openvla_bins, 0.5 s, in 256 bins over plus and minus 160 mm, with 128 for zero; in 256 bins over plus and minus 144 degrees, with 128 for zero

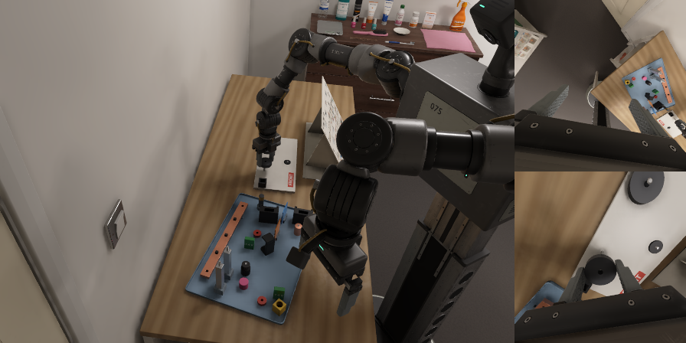R 33 -44 1715, -5 75 65, 79 -37 48, 53. L 115 190 724, -5 75 66, -46 -60 65, 110. Base. Camera 1952, 5 -75 -66

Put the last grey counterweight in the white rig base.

127 132 140 128 128 128 98 128 128 128 128 128 128 255 128 128 128
